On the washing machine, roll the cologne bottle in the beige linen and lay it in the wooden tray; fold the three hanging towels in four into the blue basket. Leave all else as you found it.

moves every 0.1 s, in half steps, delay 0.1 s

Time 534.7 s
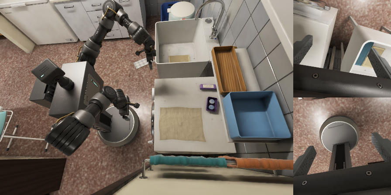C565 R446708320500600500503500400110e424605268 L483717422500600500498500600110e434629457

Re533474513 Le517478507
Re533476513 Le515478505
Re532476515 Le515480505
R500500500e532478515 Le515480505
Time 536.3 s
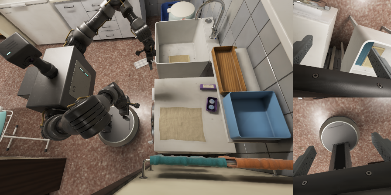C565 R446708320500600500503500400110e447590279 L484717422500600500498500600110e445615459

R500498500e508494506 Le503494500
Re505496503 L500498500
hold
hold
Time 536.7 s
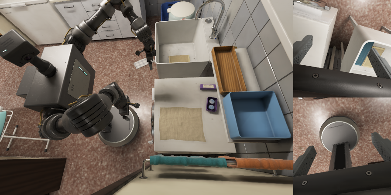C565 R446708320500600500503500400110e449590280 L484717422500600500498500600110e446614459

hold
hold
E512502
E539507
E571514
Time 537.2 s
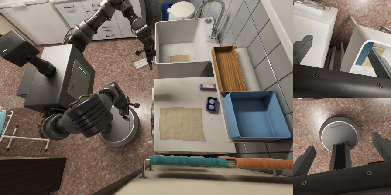C565 R446708320500600500503500400110e449590280 L483717422500600500498500600110e446614459

E595519
E598519
E579515
hold
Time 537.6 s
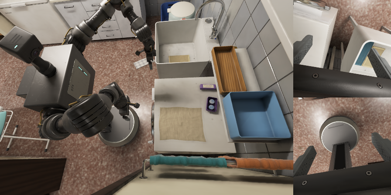C565 R446708320500600500503500400110e449590280 L484717422500600500498500600110e446614459

hold
hold
hold
hold
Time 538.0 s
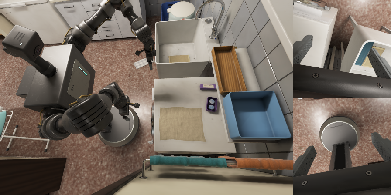C565 R446708320500600500503500400110e449590280 L484717422500600500498500600110e446614459

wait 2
E502507
E510529
E522562
E533594
E541615
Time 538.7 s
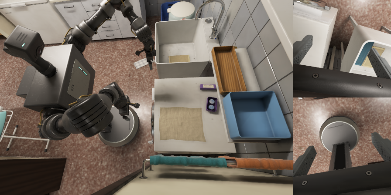C565 R446708320500600500503500400110e449590280 L484717422500600500498500600110e446614459

E542618
E537603
E525571
hold
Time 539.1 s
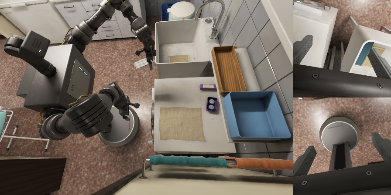C565 R446708320500600500503500400110e449590280 L484717422500600500498500600110e446614459

hold
hold
hold
hold
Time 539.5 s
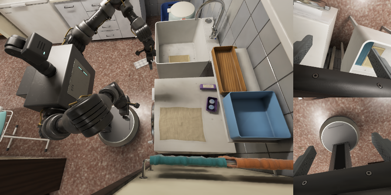C565 R446708320500600500503500400110e449590280 L484717422500600500498500600110e446614459

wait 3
R502502502502502498500
R506506508504506496500
R510510512506510494500
R514512518508516490500e508506512
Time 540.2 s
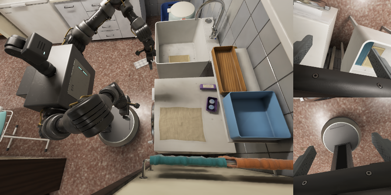C565 R447708321502600502500502400110e449590280 L483717422500600500498500600110e446614459

R519516523512520488500e508508516
R521518529516524486500e510512516
R523520535520528485500e512518514
R525520541524532485500e514522516
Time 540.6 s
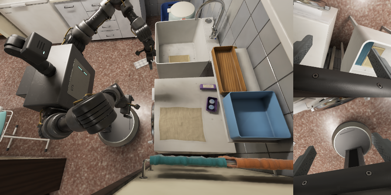C565 R451712326510599509487511401110e451592282 L483717422500600500498500600110e446614459

R525520547528538485500e518528516
R521520559536542487500e524538515
R510522574546550493500e532554513
R494522594558558505500e538574507
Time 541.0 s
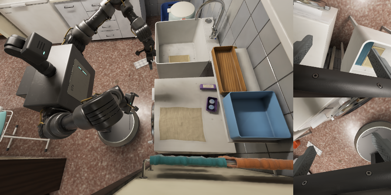C565 R455716336524594525464532412110e454597286 L483717422500600500498500600110e446614459

R477518611570566518500
R465508619577572530500
R463496615581576538500e544630487
R465486603583582548500e538642483
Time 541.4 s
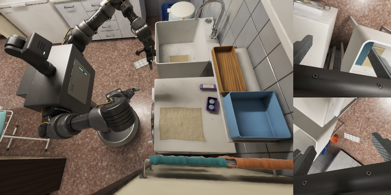C565 R451718357530579553428555458110e462614287 L484717422500600500498500600110e446614459

R474478587585590556500
R486474568586594562500
R497474548586600566500
R507478524584602572500
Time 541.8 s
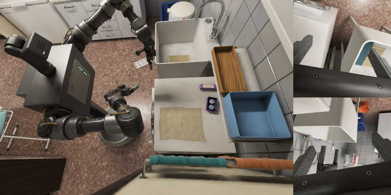C565 R447715373542557570409525535110e467639286 L484717422500600500498500600110e446614459

R512482506582600574500e483666474
R514486496580596576500e469672465
R518482496578586576500e457656467
R524480497574576574500e449636463
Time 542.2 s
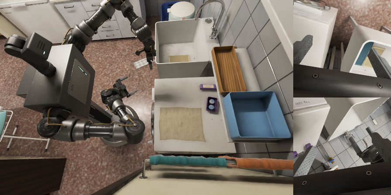C565 R449712374562547563455455577110e465669281 L484717422500600500498500600110e446614459

R536482491572570570500e441624458
R549488479570568566500e433614454
R559498461566568562500e427604452
R563510444561568558500e423592450
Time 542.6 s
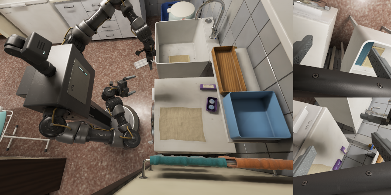C565 R456710371567550555520417552110e453696273 L483717422500600500498500600110e446614459

R564522428557568553500e419584450
R558532417551566549500e419572450
R554542407547568545500e417564452
R549546399545568541500e419552456
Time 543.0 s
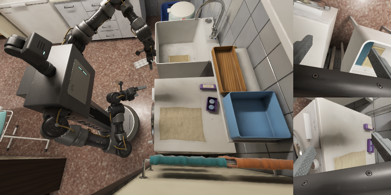C565 R467715357570557543563422502110e437714264 L484717422500600500498500600110e446614459

R545548391545574541500e423544460
R539548387547578541500e429538468
R531546387549584543500e437530478
R521542396547584541500e448524485
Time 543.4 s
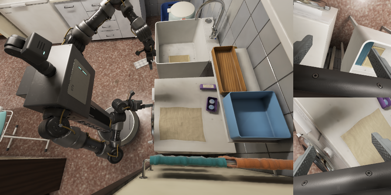C565 R475725336569567527569450447110e420724257 L484717422500600500498500600110e446614459

R510536410543580537500e460516491
R504532424537572531500
R498528438533560525500
R495522450525548521500
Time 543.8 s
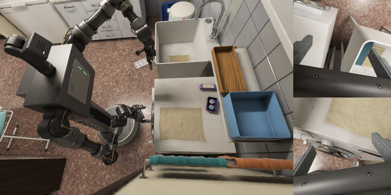C565 R477732320562578514538485409110e411728255 L484717422500600500498500600110e446614459

R495518464520536515500
R497512478512524510500
R498506488506512506500
hold
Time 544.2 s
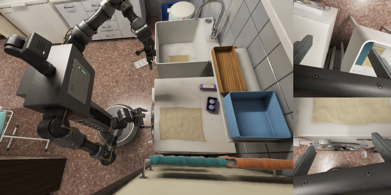C565 R476735313557582510518500402110e407730254 L483717422500600500498500600110e446614459

hold
hold
hold
L500502494498504500500
L502506484496510498500
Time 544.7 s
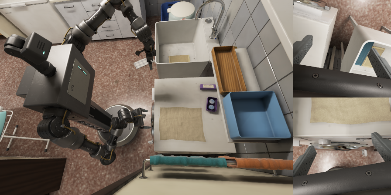C565 R476735313556582510517500401110e407730255 L483717422500600500498500600110e446614459

L505512470492518496500
L507516456486524492500e504528512
L507520442482532490500e506540516
L510520430478538485500e506548518
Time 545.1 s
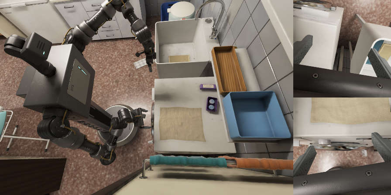C565 R476735313556582510517500401110e407730255 L485719415503600494510506599110e447616459

L512520418476544481500e508550514
L514516410473548477500e506558516
L517510402471550471500e504564518
L519502398469552465500e499572524
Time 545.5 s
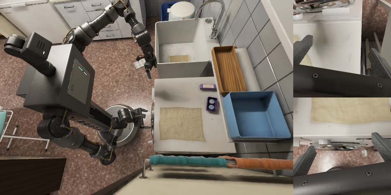C565 R476735313556582510517500402110e407730255 L487723399511596475541518589110e449626462

L523490397469550457500e497578524
L529478403469548449500e491582528
L532466411471542443500e487584530
Re504502500 L538454425476536437500e481588530
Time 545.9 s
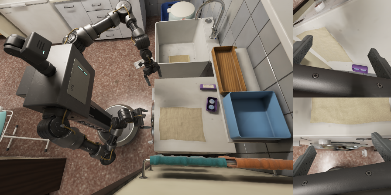C565 R476735313556582510517500402110e407729255 L492721380525584451573517567110e449640466

L546444441480528431500e475592527
L555432463484520428500e467592531
L558428489490510428500e461590531
L562424518498500428500e455586533
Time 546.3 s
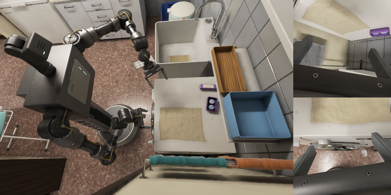C565 R476735313556582510517500402110e407730255 L501710370548560436585488552110e444657471

L565422544506488428500e449586533
L566422568512478430500e447586525
L570422586516466436500e450590513
L568428594515456450500e456594497
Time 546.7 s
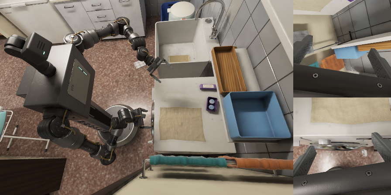C565 R476735313556582510517500402110e407730255 L513695379575535444566449556110e436672476

L562440592507448468500e469600471
L556460583494442486500e479606447
L546488577480440501500e486612426
L532518571470440517500e488610410
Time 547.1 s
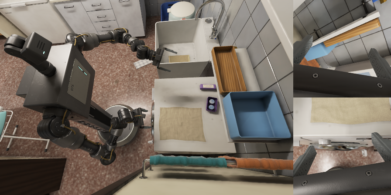C565 R476735313556582510517500402110e407730255 L525685396594521474533438571110e429690473

L518548568463442527500e483606400
L502574566461446535500e477596395
L484598562459450541500e471586399
L469610555461454545500e468572409
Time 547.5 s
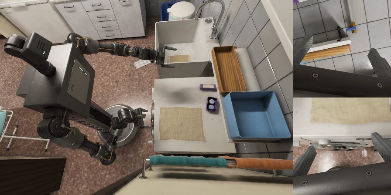C565 R476735313556582510517500402110e407730255 L528695409593536502513461591110e426711454

L457618547463458547500e466560417
L449618537465464545500
L445612525469470541500
L444600515473474537500
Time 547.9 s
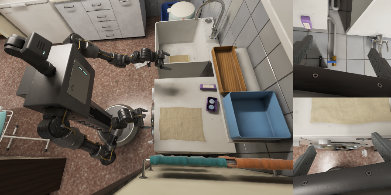C565 R476735313556582510517500402110e407730255 L519717418576564512496486599110e418724437

L446586509477480533500
L454570505483484528500
L466550501487490520500
L480528501492494512500
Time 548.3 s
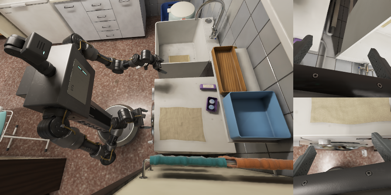C565 R476735313556582510517500402110e407730254 L510733420560580511485498599110e412730427

L490514500
hold
hold
hold
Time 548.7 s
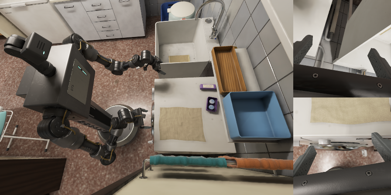C565 R476735313556582510517500402110e407730254 L508736420557582509483500599110e411731425

L500498500
hold
L500498500
L500498500
L500498500
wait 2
E500493
E500471
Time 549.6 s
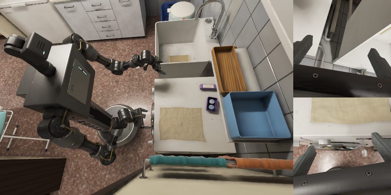C565 R476735313556582510517500402110e407730254 L508735420557582509483500599110e411731425

E500442
E500420
E500417
E500437
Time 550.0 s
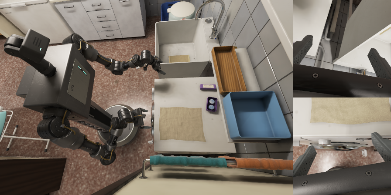C565 R476735313556582510517500402110e407730254 L508735420557582509483500599110e411731425

hold
hold
hold
hold
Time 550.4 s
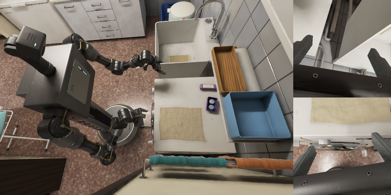C565 R476735313556582510517500402110e407730254 L508735420557582509483500599110e411731425

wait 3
B505500496
B518500488
R502502500 B534499476
R508506498 L510506496 B548499466
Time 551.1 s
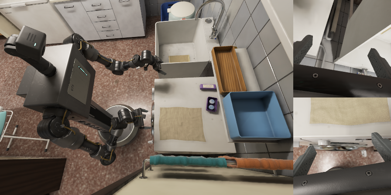C565 R477735311557582509516500401110e409730254 L510734418557582509485500599110e415731424

B555498461
B558498460
B556498460
B548498467
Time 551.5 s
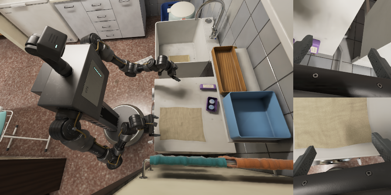C565 R495736297557582503505500400110e420730248 L540736400557582502495500600110e444731417

B537499475
B520500487
L493496505
hold
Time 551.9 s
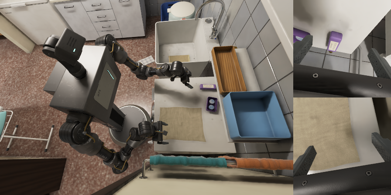C565 R508736286557582499498500400110e428730243 L560736385557582499503500600110e465731409

R492494503
hold
hold
hold
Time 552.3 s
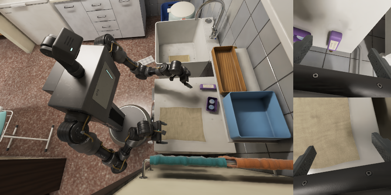C565 R506735287557582499498500400110e428730243 L558735386558582498503500600110e465731409

hold
hold
hold
L502500500
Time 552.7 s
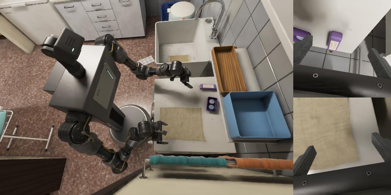C565 R506735287557582499498500400110e428730243 L559735386558582498503500600110e465731409

hold
L504500499500500500495
L512502498
L530508495500502500500
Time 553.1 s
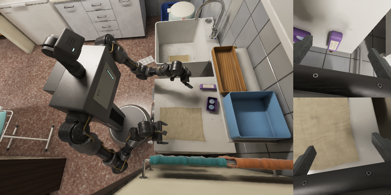C565 R507735287557582499498500400110e428730243 L559735385557582498503500600110e465731409

L549514491500504500495
L565518489
L573518487500504500495
L577520489
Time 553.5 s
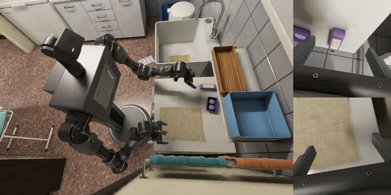C565 R506735287557582499498500400110e428730243 L567738384557582497505500600100e470728406

L577522489500504500495
L571524490
L561522489500502500495
L548522494
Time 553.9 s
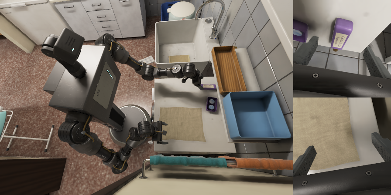C565 R506735287557582499498500400110e428730243 L582742382557582496507500600090e479722402

L538524495500502498495
L530528499
L528530499
L526532500
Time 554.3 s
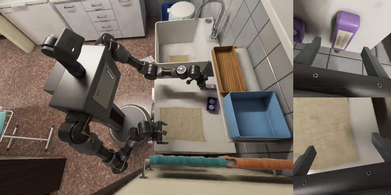C565 R506735287557582499498500400110e428730243 L590747381557582495508500600080e484717400

L524532498
L522530498
L518528499
L514522500
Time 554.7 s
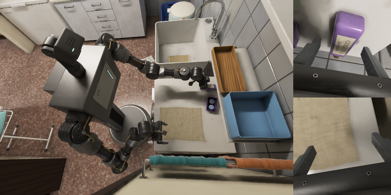C565 R506735287557582499498500400110e428730243 L595753380557582495508500600080e488714399

L508518499
L504510499
hold
hold
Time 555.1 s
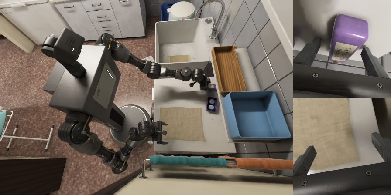C565 R506735287557582499498500400110e428730243 L597757380557582495508500600080e489712399

L500498500500500500495
hold
L500500500500500500495
hold
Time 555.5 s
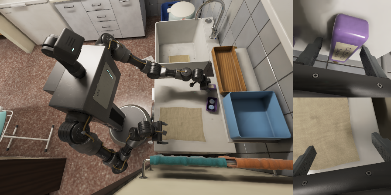C565 R506735287557582499498500400110e428730243 L597757380557582495508500600070e489712398

L500500500500500500495
hold
L500500500500500500495
L500500500
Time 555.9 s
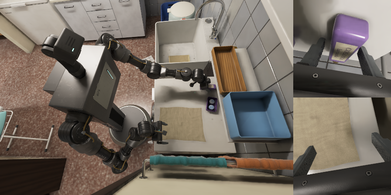C565 R506735287557582499498500400110e428730243 L597757380557582495508500600060e489712398

L500500500500500500495
hold
L500498500500500500495
hold
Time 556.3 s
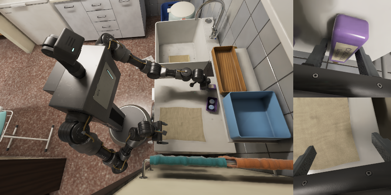C565 R506735287557582499498500400110e428730243 L597757380557582495508500600050e490712398

L500500500500500500495
hold
L500500500500500500495
hold
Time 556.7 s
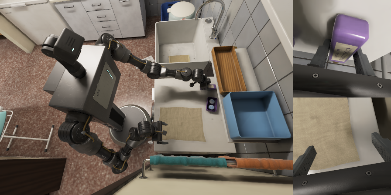C565 R506735287557582499498500400110e428730243 L597757380557582495508500600042e490712398

L500498500500500500495
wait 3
Le502498510
Le506496525
Le511492539
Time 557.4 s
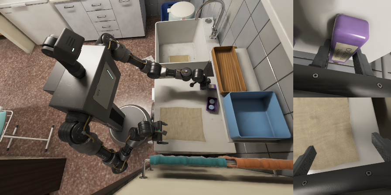C565 R506735287557582499498500400110e428730243 L597757380557582495508500600041e490712399

L500498500500500500500e515488542
Le517482542
Le519478541
L498498500e521474539
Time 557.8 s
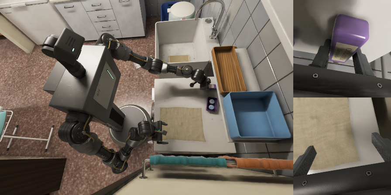C565 R506735287557582499498500400110e428730243 L598757380557582496508500600041e492710406

Le520472535
Le524468532
Le525466528
Le525464526
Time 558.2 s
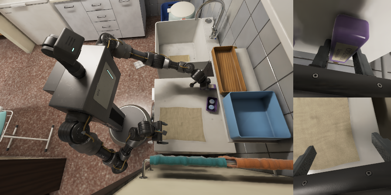C565 R506735287557582499498500400110e428730243 L597757380557582496508500600041e496705413

Le524462522
Le526458520
Le525458516
Le523458514
